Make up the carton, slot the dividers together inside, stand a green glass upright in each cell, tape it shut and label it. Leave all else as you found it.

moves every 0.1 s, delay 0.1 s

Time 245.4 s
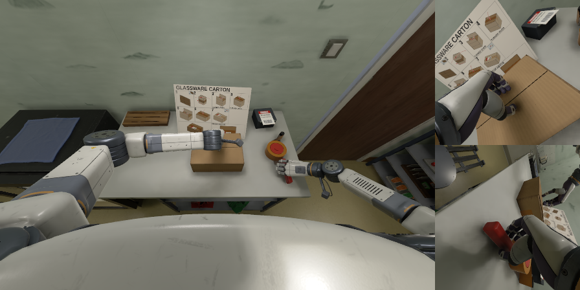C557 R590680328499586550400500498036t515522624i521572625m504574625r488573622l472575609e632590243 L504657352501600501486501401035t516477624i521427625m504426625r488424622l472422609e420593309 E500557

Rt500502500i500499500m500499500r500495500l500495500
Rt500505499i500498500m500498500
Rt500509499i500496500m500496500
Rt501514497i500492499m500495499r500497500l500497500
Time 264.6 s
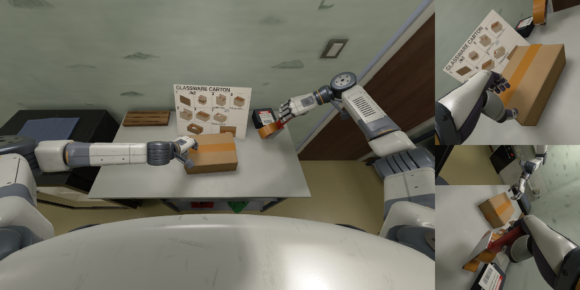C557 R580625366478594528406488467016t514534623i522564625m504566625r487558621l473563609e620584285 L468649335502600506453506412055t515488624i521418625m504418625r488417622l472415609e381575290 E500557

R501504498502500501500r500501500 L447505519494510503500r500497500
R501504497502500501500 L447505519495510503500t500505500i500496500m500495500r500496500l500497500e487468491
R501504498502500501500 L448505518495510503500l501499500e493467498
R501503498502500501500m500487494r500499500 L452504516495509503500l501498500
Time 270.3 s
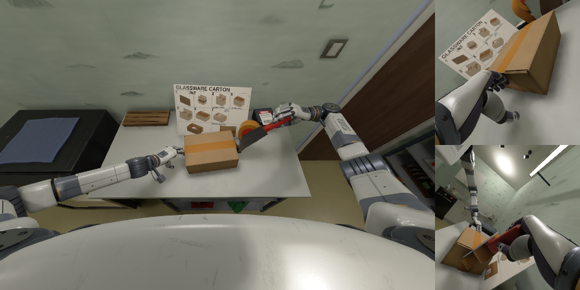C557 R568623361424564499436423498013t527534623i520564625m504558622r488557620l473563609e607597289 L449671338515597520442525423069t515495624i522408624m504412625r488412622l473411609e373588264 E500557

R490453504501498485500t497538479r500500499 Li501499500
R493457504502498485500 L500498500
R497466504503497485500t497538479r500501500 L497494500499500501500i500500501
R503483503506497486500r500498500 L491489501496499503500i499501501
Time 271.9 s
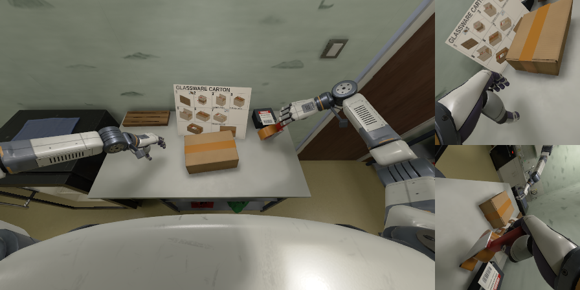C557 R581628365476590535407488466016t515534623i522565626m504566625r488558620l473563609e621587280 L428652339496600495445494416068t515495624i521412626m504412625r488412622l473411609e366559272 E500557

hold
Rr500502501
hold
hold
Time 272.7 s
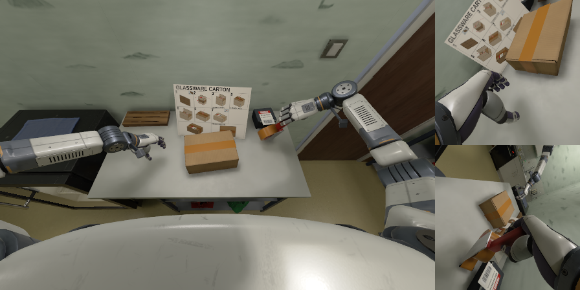C557 R580628365476590536407489466016t515534623i522565626m504566625r488557621l473563609e621587280 L428652339496600494445493417068t515495624i521412626m504412625r488412622l473411609e366559271 E500557

hold
hold
R496483503497501503500 L503503499502500499500
R491468505493502505500 L506507499504500498500
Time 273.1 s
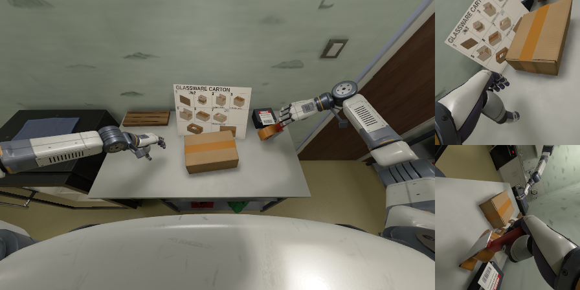C557 R580628365476590535407488466016t515534623i522565626m504566625r488557621l473563609e621587280 L428652339496600494445493417068t515495624i521412626m504412625r488412622l473411609e366559271 E500557

R487463505490502508500 L511512500506500496500
R487470502487503510500 L514514500508500495500
R487474500485503511500 L516517499509500494500
R488475500484503512500 L517517499509500494500
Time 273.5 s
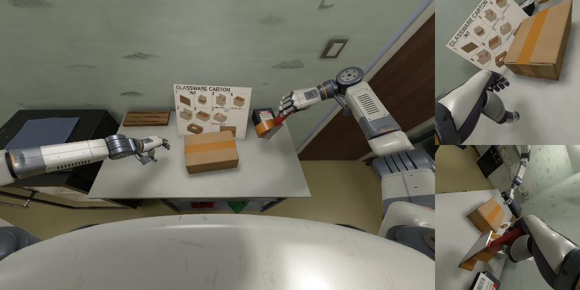C557 R575615366467592522408473473016t515534623i522565625m504566625r488557621l473563609e619585285 L433657339502600503445503416068t515495624i521412626m504412625r488412622l473411609e367564271 E500557

R488475500484503512500e492494514 L518518499509501494500
R487476500485503512500 L517517500509501495500
R489481499486503512500 L516517500509500495500
R490490498487503514500 L516515500508500495500
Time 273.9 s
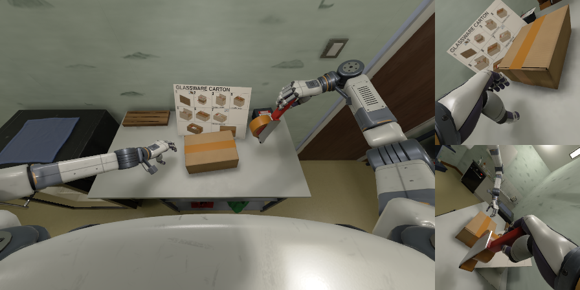C557 R570605365453588504413454484016t514534623i522564625m504566625r488557621l473563609e615583291 L440664339510598515445518418068t515495624i521412626m504412625r488412622l473411609e368575268 E500557

R495508497490503516500 L514513500506500497500
R500526496494503518500 L514510501
R503540496497503519500 L513509502501500499500
R503544495498503520500 L513508502
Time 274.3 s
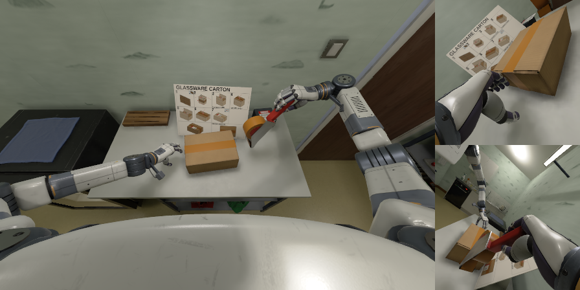C557 R567610364435576496425434494016t514534623i522564625m504567625r488557621l473563609e612588292 L447669340514597521446525420068t515495624i521412626m504412625r488412622l473411609e372585265 E500557

R498538495499502520500 L509506501
R491527495499501519500 L506504500
R484516496499501517500
R482509496499500515500 Li500499500
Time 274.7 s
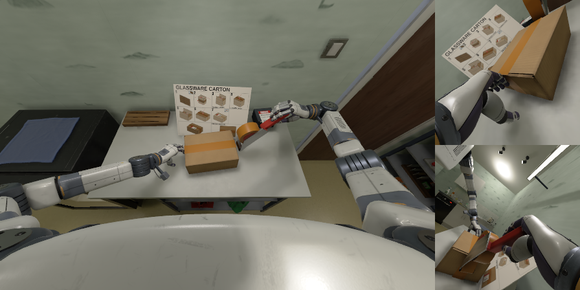C557 R565623362417556497444417497016t512534623i522564625m504567625r488557621l473563609e603597292 L450671340514597521447526419067t515495624i521413626m504412625r488412622l473411609e374589266 E500557

R488503497499500510500t508538480i499484494
R492501498500499507500t513539480i499490496
R494500499500499505500 L502501500i502496499
Rt515540480i499492497
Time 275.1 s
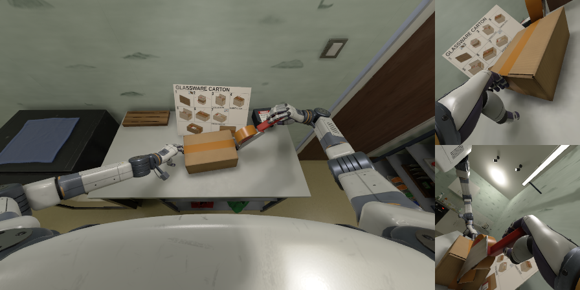C557 R562625362413549498451413498016t507531622i522559624m505566625r488558621l473563609e599600292 L449671341514597522447526419066t515495624i519415626m504412625r488412622l473411609e373589266 E500557

Li503495499
R498498501499498501500t516540479i499491497 Li503494500
R507498505499498494500 L503501500500501501500i503493500
R511490508500497488500t516540479i499489496r500499500 L501499500
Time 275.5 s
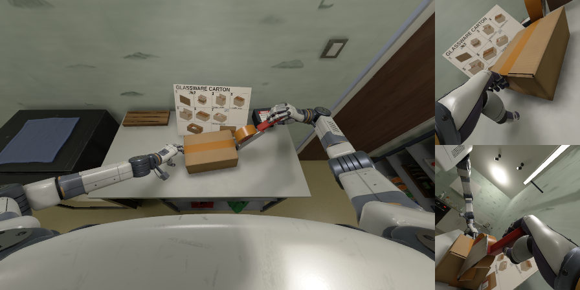C557 R562625362415553498448415497017t509532622i522561624m505566625r488558621l473563609e600600293 L449671341514597522447526419067t515495624i520414625m504412625r488412622l473411609e374589266 E500557

R510477508500497485500t513540479i499486495e517479504 L498496499
R505465506501497484500t508539479i499483494e521479498 L494492498
R499456503501498484500m500489495r500502500e522479497 L490490497
R495453502502498484500e518478499 L487489497i499502500
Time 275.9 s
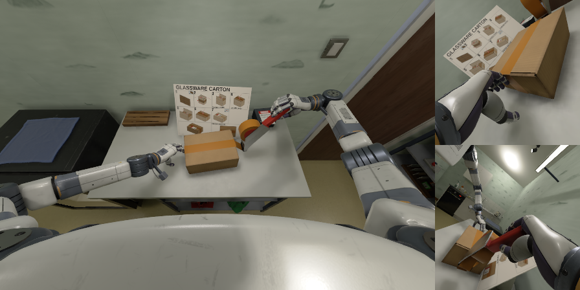C557 R566616365430571495429429494016t518533623i522564625m504564624r488557621l473563609e605592294 L448669340514597522446526420069t515495624i523408625m504412625r488412622l473411609e373588265 E500557

R493453502502498484500e514476503 L486489497i498503500
R497466503504498485500t505538479i498482494r500497499e510478504 L485489499498500501500
R503484502507498487500 L486488500496500502500i499502500
R510503500511497489500 L486486501494500504500
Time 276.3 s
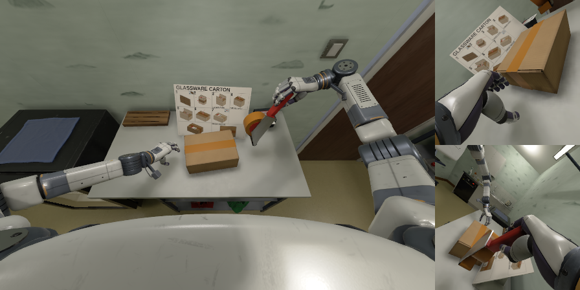C557 R565602367449586497415449489016t518534623i521565625m504564624r488557620l473563609e612583295 L443665340513597520446524419068t515495624i521411625m504412625r488412622l473411609e370582264 E500557

R515516498514497490500t504538479i499481493r500500501 L486484501492499506500
R517524497515497491500r500502501 L485483501491499506500
R517527497515497491500 L484484501490499506500
R516527497516497490500t503538479r500504501 L484485501490500506500e499472513
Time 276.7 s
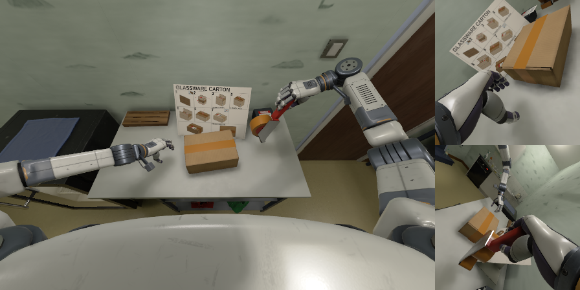C557 R571609366462592512409465477016t518534623i521565625m504564624r488557621l473563609e615582291 L436659340506599510446511417068t515495624i521412625m504412625r488412622l473411609e367571268 E500557

R516527497516497490500r500501500 L485485502490500506500e499473511
R516530496516497492500 L487486502492500505500e500480508
R515535493516498495500r500497499 L490489501493499504500e500486505
R512530492513499498500 L494493499496499503500
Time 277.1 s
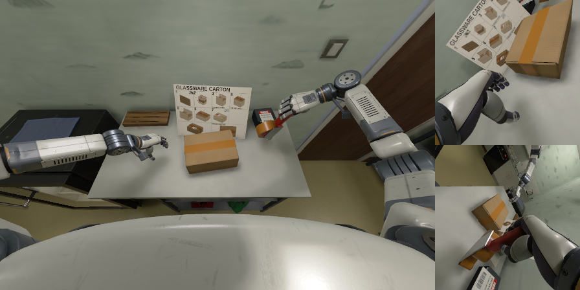C557 R578622366473591531407484468016t517534623i521565625m504565624r488559621l473563609e620585284 L430653340498600497446496416068t515495624i521412625m504412625r488412622l473411609e367560272 E500557

R506515494 L497497500498500502500
Rt503537480r500501500
R498498500501500500500
hold
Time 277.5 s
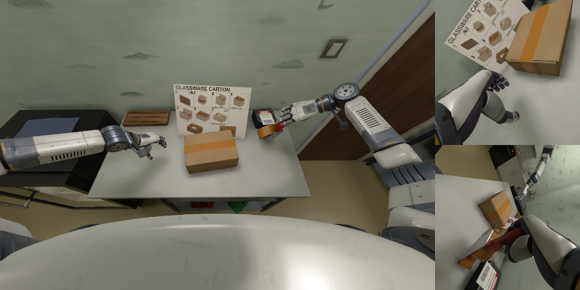C557 R580628365474588539407488466016t517534623i521565625m504565624r488557620l473563609e622587278 L429652340495600494446493416068t515495624i521412625m504412625r488412622l473411609e367558274 E500557

Rt502537480r500499500
R502500497501500501500t501534482i499483494m500489496 L501499499
R507507486506499503500t500529487i500486496m500491497r500499500
R511515474510498505500t500525490i500489497m501492497r500502501
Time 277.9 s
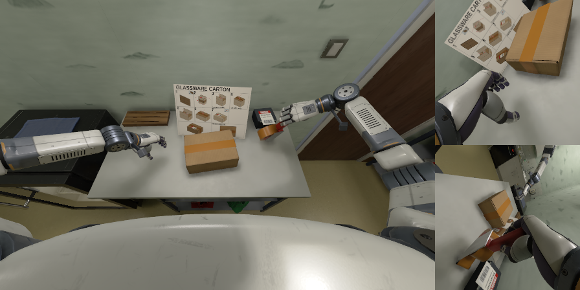C557 R581628364474588540407488466016t516534623i521565625m503566625r488557620l473563609e623587277 L429652340496600494446493416068t515495624i521412625m504412625r488412622l473411609e367558273 E500557

R513520467507498503500t501522492i500491498m501492497r500503501
R512521466501498499500t502520492i499493498e515494471
R511522469498499496500t504519493i499495499r500501500
R509524470497500496500t506518494r500499500
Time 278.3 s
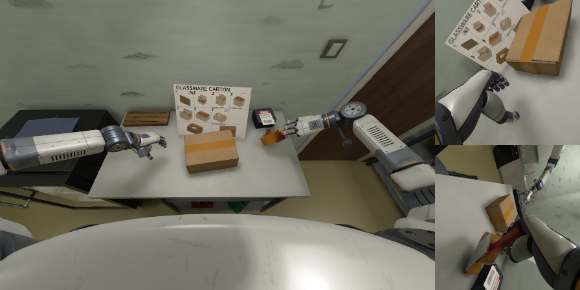C557 R585635352472584546408490462017t510534623i522564625m504568625r488559621l473563609e629588265 L429652340496600494446493416068t515495624i521412625m504412625r488412622l473411609e367558274 E500557

R508527471498501496500t507517494i500496499m500491497
R508529472499501496500t508517495
R508532473499502497500t509516495r500501500
R507533476498503497500t510516495i499497499m500492498
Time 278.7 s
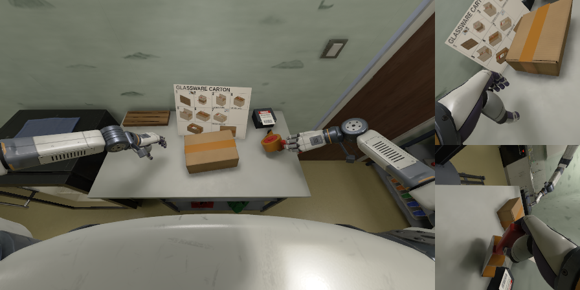C557 R589646340478585547407496463017t509533623i522563625m504567625r488558621l473563609e634584254 L429652340496600494446493416068t515495624i521412625m504412625r488412622l473411609e367558274 E500557

R506534479498503498500
R506534481499502498500t508517494m500494498
R506534482500503499500i500495499m500493498r500499500e499504491
R505534484500503499500i500493498
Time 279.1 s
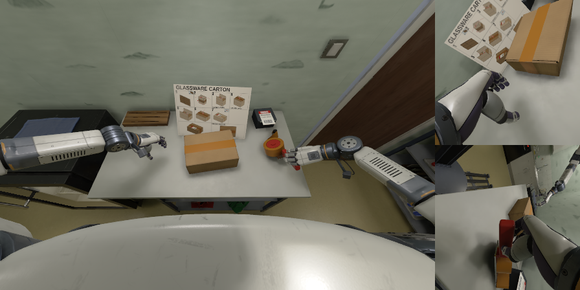C557 R591658332482586547406499467018t513533623i521566626m504567625r488560621l473563609e634584247 L429652340496600494446493416068t515495624i521412625m504412625r488412622l473411609e367558273 E500557

R504535486t506515495m500492497
R503535489499501500500
R502531493t502515495i499491498r500502501
R501524496499501499500t500511496i499493498m500496498
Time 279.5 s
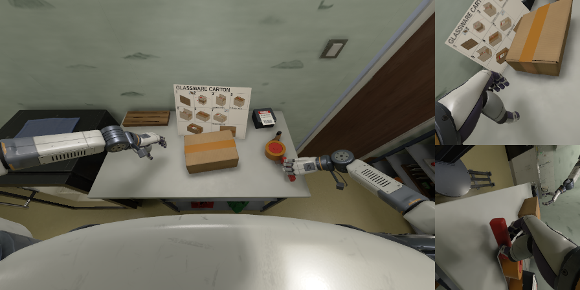C557 R593674326484586548405499469017t519534623i522567626m504565624r488556620l473563609e632589245 L429652340496600494446493416068t515495624i521412625m504412625r488412622l473411609e367558274 E500557

R500514498t498503499i500497499m500499500r500502501
Rt498498500i500501500m500503501l500501500
R501507499t498496500i500503500m500505501r500505502l500504500
Rt498495500i500505500m500507501r500507502l500506500
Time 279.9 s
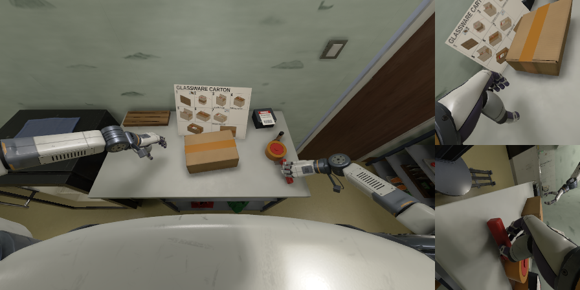C557 R594677326485586549405500470020t520532623i522568626m504566625r487555619l473563609e631593245 L429652340496600494446493416068t515495624i521412625m504412625r488412622l473411609e368559274 E500557

Rt497487500i500508499m500508500r499519503l500512500
Rt497488501i500506499r499522503l500511500
Ri499503499m500503500r500523504l500508500
Rr501521504
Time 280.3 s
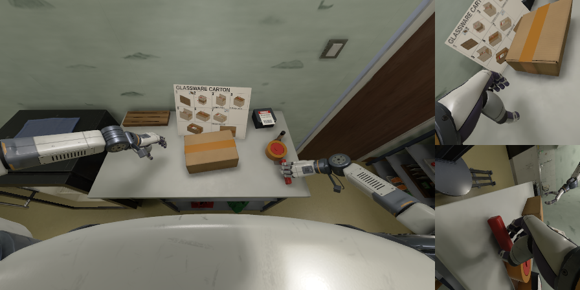C557 R594678325485586548405500470040t516520624i522576625m504575625r487571620l473576609e630593245 L429652340496600494446493416068t515495624i521412625m504412625r488412622l473411609e367558274 E500557

Ri499499500r501503501
R500496500t499498500i500501500m500502500r500498500l500502500
R500483500500501500500
R500469501500502500500t500497500i500503500m500503500r500500499l500504500
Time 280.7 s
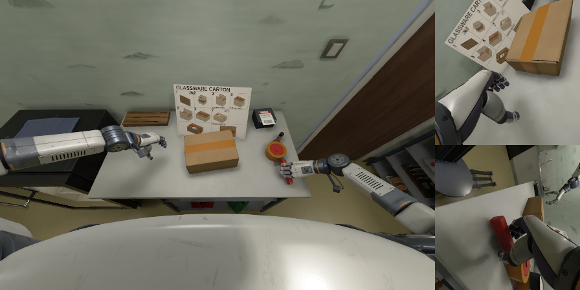C557 R594679325485587548405500470042t515518624i521576625m504575625r488580622l473578609e630593245 L429652340496600494446493416068t515495624i521412625m504412625r488412622l473411609e367558274 E500557

R500462501500503500500r500501500e516470496
R500461501500503500500t500497500i500503500m500503500r500502500l500503500e515468497
R500460502500503500500r500502500l500502500e514466497
R499462502500503500500t500498500
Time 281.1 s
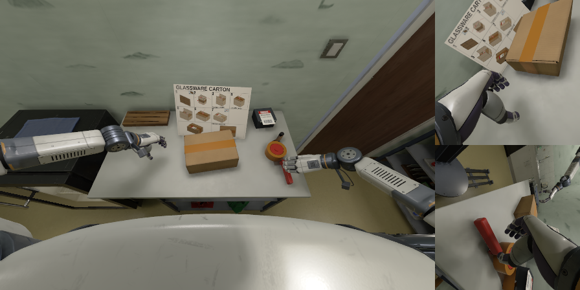C557 R594663326487587548403500474049t515515624i521579625m504579625r488580622l473582609e636582243 L429652340496600494446493416068t515495624i521412625m504412625r488412622l473411609e367558274 E500557

R499477501
R500491500
L500500500
hold
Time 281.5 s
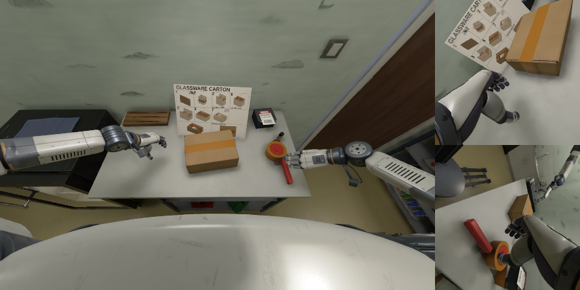C557 R594654326488587549403500476051t515514624i521580625m504580625r488581621l472583609e639573242 L429652340496600494446493416068t515495624i521412625m504412625r488412622l473411609e367558274 E500557

hold
hold
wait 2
R500501501
hold
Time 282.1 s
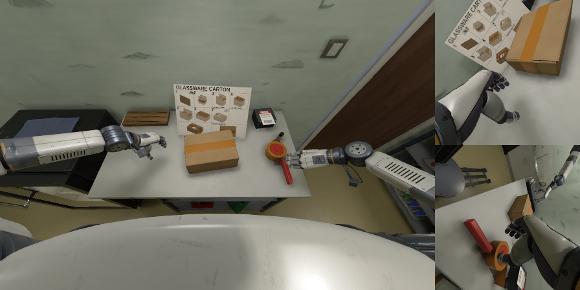C557 R594654326488587549403500476051t515514624i521580625m504580625r488581621l472583609e639573242 L429652340496600494446493416068t515495624i521412625m504412625r488412622l473411609e367558274 E500557

hold
hold
R498499508500506505500
R497498515501513510500
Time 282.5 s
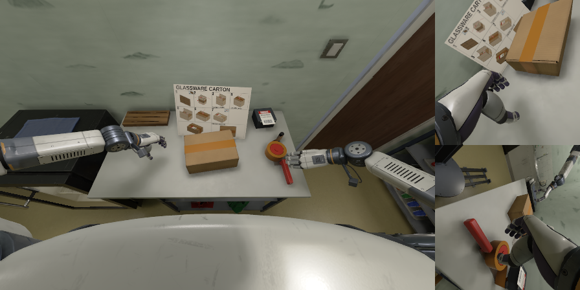C557 R594655326488587549403500476051t515514624i521580625m504580625r488581621l472583609e639574242 L429652340496600494446493416068t515495624i521412625m504412625r488412622l473411609e367558273 E500557

R496498519501516512500
R496499519501516512500t500501500r500498500l500498500
R495498520501515512500t500506500i500497500m500499500
R496499520501516512500t500501500i500500501m500500501r500498500
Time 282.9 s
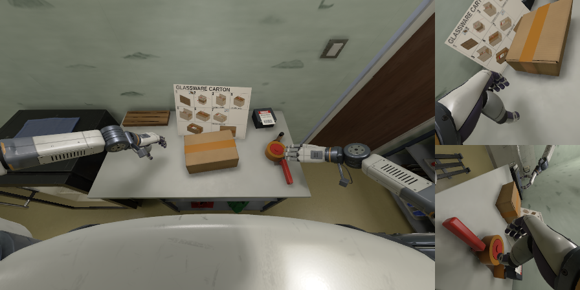C557 R592654334485584553401483498051t515514624i521580625m504580625r488580621l473582609e637579241 L429652340496600494446493416068t515495624i521412625m504412625r488412622l473411609e367558273 E500557

R495498520501516512500t500507500i500497500m500498500
R496498519501516512500t500499500i500499500
R495498519501516512500i500499500
R495498520501515512500t500499500r500497500l500497500
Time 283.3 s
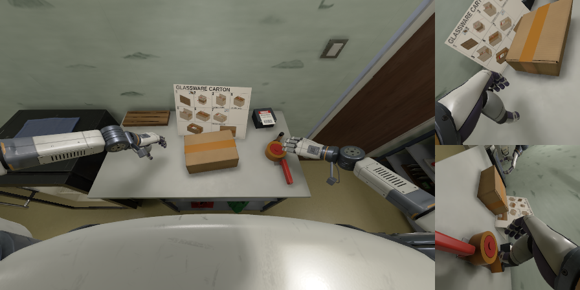C557 R590653343483580557408467519045t515518624i521577625m504578625r488579621l472581609e633587240 L429652340496600494446493416068t515495624i521412625m504412625r488412622l473411609e367558273 E500557

R495499520501515512500t500505500i500497500m500499500
R496499520501516512500t500501500i500498500m500498500
R495499519501516512500t500505500i500496500
R495498519501516512500t500498500i500499500
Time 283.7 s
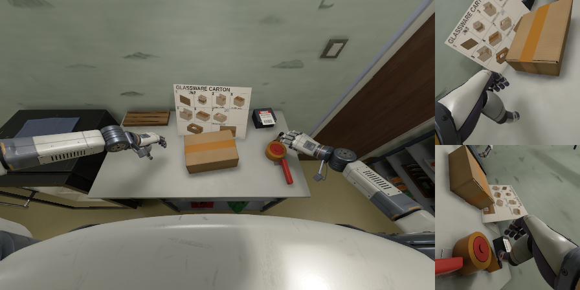C557 R588652350482577561419453536042t515520624i521576625m504577625r488576621l472578609e628596239 L429652340496600494446493416068t515495624i521412625m504412625r488412622l473411609e367558273 E500557

R495498519501515512500i500501500m500499500e478528496
R495498519501516512500t500499500i500499500m500501500r500498500l500498500e476529497
R495499519501516512500t500506500i500496500m500499500
R495498519501516512500t500502500i500498500m500497500
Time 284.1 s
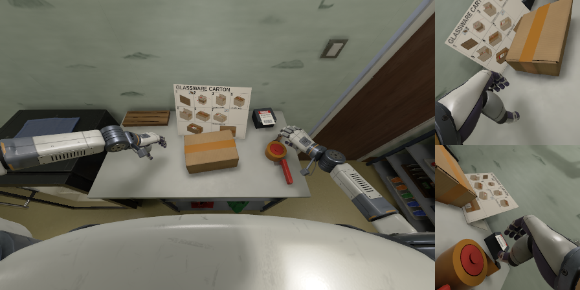C557 R586651359484573566441439553042t515519624i521575626m504576625r488575622l472577609e620606239 L429652340496600494446493416068t515495624i521412625m504412625r488412622l473411609e367558274 E500557

R495498520501516512500t500506499i500497499m500497500
R495498520501516511500t500498500i500501500
R494498520501515511500
R494499519501515511500t500498500i500501500r500497500l500497500
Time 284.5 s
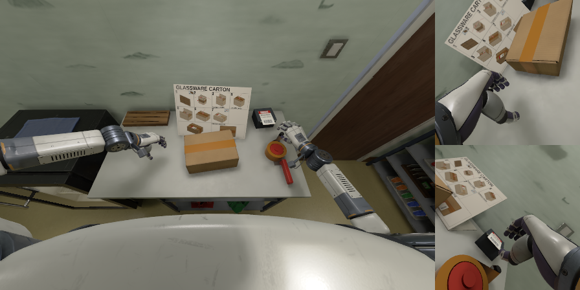C557 R584650366486570570462431562034t515523624i521571625m504574625r488574621l472576609e612615240 L429652340496600494446493416068t515495624i521412625m504412625r488412622l473411609e367558274 E500557

R495502521501514511500t500505500i500498500m500499500
R496508523501513510500t500502500i500498500m500498500
R495517526501510507500t500505500i500497500
R495526529500506504500t500499500i500499500
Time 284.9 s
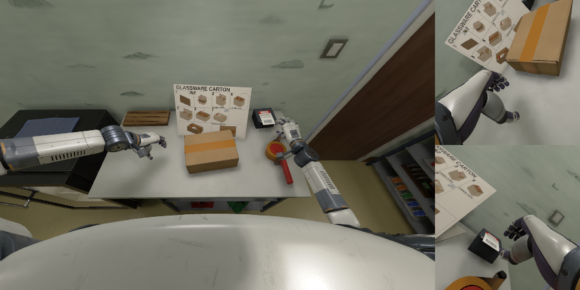C557 R582652376490567573488426566032t515524624i521571625m504572625r488572621l472574609e599623244 L429652340495600494446493416068t515495624i521412625m504412625r488412622l473411609e367558274 E500557

R496535532500503502500m500499500
R496538531i500501500
R495527520
R497511508t500499500
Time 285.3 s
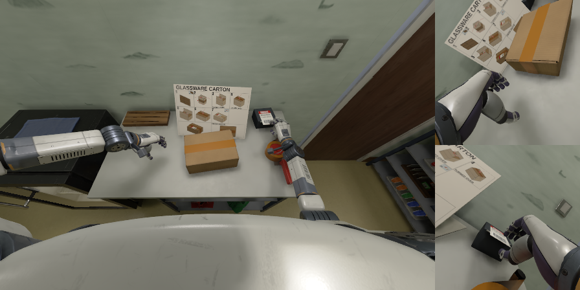C557 R581666388491567574493426566032t515523624i521570625m504571625r488571621l472573609e580629258 L429652340495600494446493416068t515495624i521412625m504412625r488412622l473411609e367558273 E500557

hold
hold
R501500499
hold
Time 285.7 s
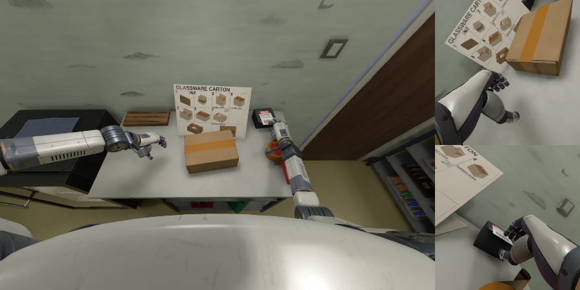C557 R580667389491567574492426566033t515523624i521571625m504571625r488571621l472573609e577629262 L429651340496600494446493416068t515495624i521412625m504412625r488412622l473411609e367558274 E500557

hold
hold
R501500500
hold
